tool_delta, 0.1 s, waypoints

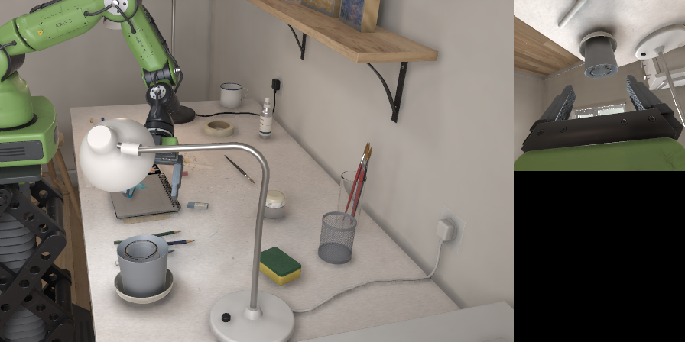R -194 579 1071, -2 68 -73, 100 0 -3, 94. Camera 764, 3 43 90, 100 -6 0

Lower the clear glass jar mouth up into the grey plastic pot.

R500500499500500500500
